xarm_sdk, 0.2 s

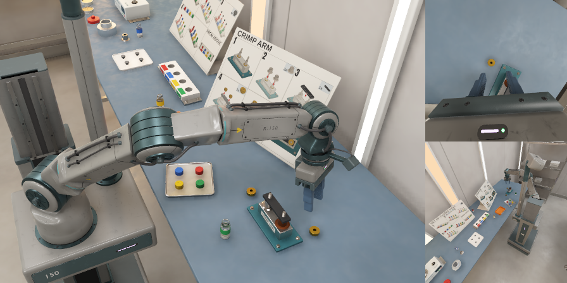R 371 569 124, 19 0 -98, 47 -88 9, 44. Base. Camera 915 41 929, -69 32 -65, 42 91 0
arm.set_servo_cartesian([371.4, 568.6, 123.9, 174.8, -9.6, 29.2])
arm.set_gripper_position(340)
base.move(0.0, 0.0, 0.0)

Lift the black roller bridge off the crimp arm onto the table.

arm.set_servo_cartesian([344.4, 540.3, 136.9, 174.9, -18.0, 16.5])
